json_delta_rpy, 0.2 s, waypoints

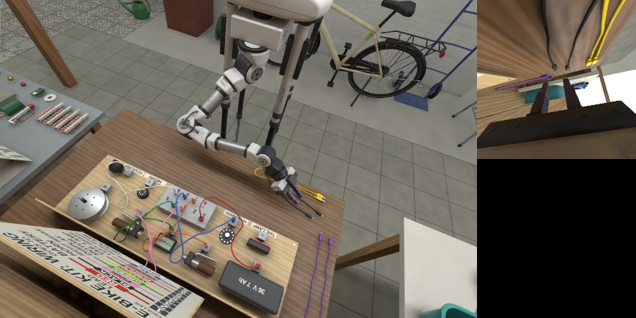R 589 390 871, 17 80 -58, -98 20 -1, 27. Base. Camera 1041 255 1658, -54 -16 -83, -41 91 9

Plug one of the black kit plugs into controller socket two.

{"arm": {"position": {"x": 3.8, "y": 13.4, "z": -3.0}, "rotation": {"roll": 0.0, "pitch": 0.3, "yaw": 0.3}}, "base": {"forward": 0.1, "left": 0.0, "turn_left": 0.0}}
